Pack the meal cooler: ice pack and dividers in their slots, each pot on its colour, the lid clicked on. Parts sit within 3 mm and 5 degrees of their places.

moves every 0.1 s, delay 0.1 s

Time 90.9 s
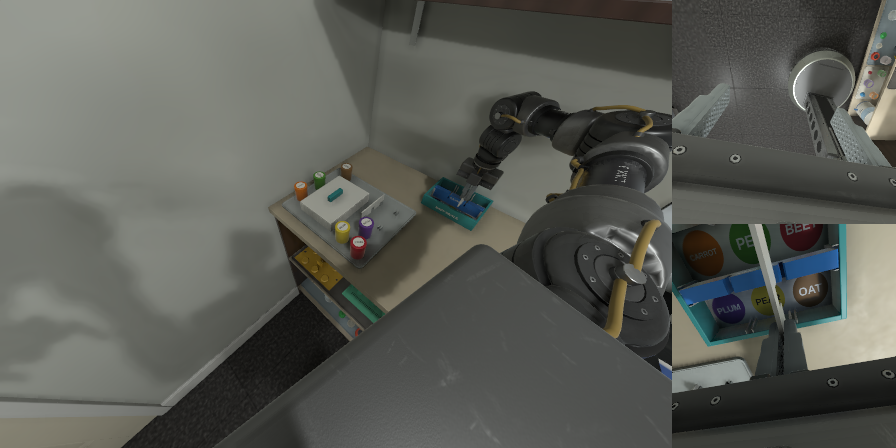C550 R614636394500600500571500429003e621551336 L383569230500600500583500556110e439463234 E466550

R506503502
hold
hold
R499508499
R499516498
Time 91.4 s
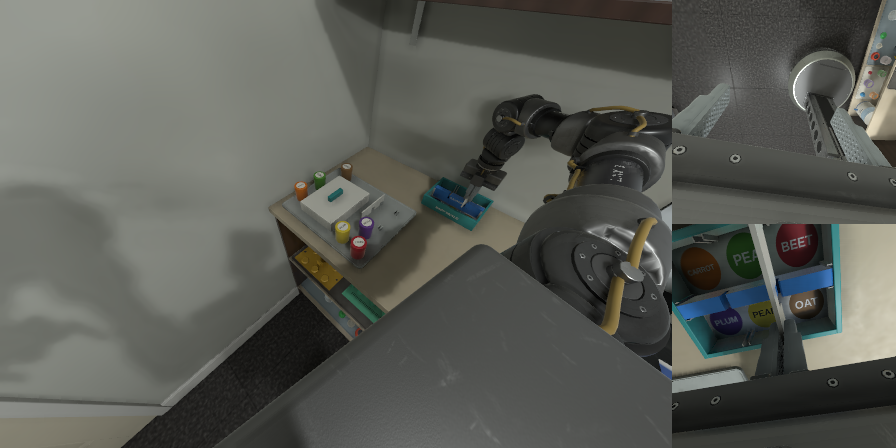C550 R617637395500600500571500429003e620552337 L383569230500600500583500556110e439463234 E466550

R499520499499499500500
R499519500
R499519500500500500500
R500518499
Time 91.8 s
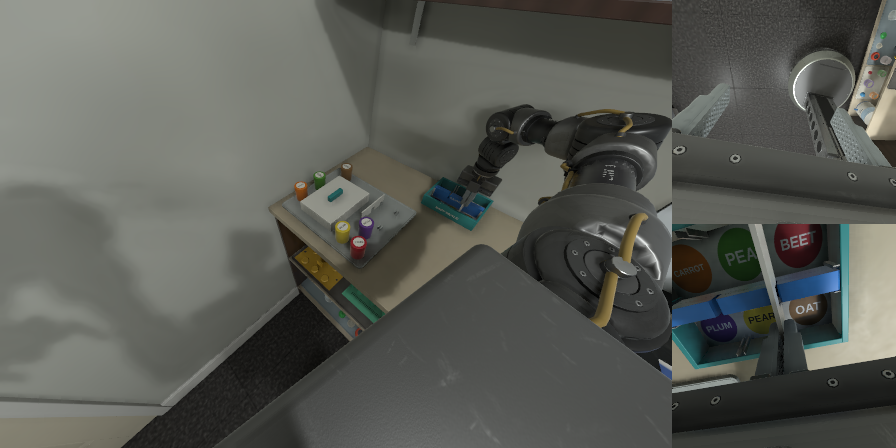C550 R616644394500600499571499430003e619553338 L383569230500600500583500556110e439463234 E466550

R500516499
R500512500
R500506500
R500502500
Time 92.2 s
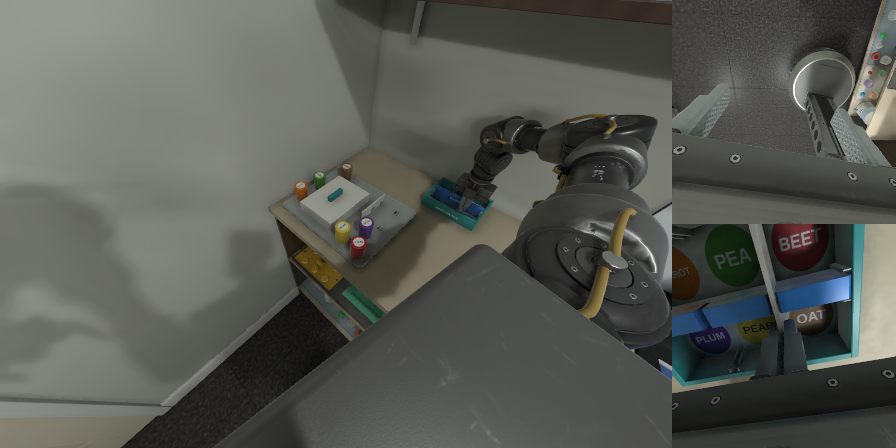C550 R616651394500600500571500430003e617554339 L383569230500600500583500556110e439463234 E466550

hold
hold
R500500500500500500529
hold
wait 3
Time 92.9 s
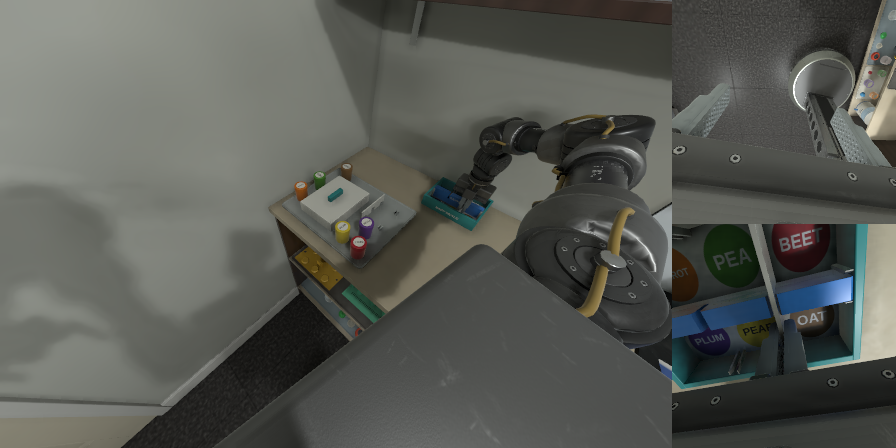C550 R616651394500600500571500430003e618555339 L383569230500600500583500556110e439463234 E466550

hold
hold
hold
R499494500
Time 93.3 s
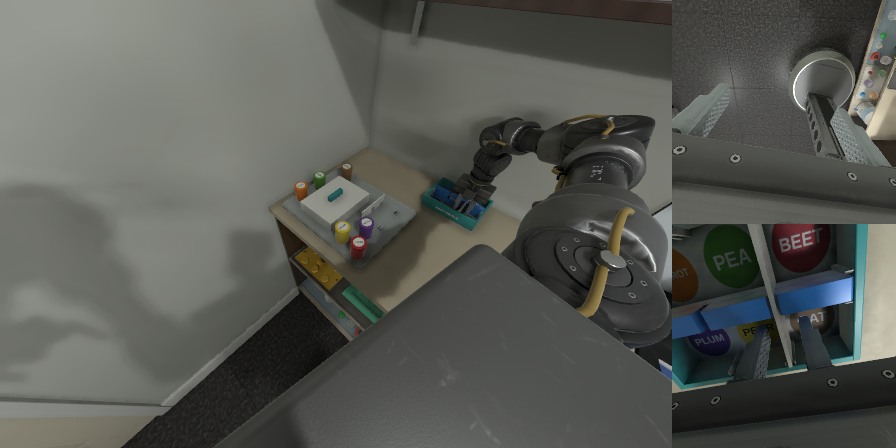C550 R616651394500600500571500430032e617555339 L383569230500600500583500556110e439463234 E466550

R499483500
R494472500
R484464499
R467467499
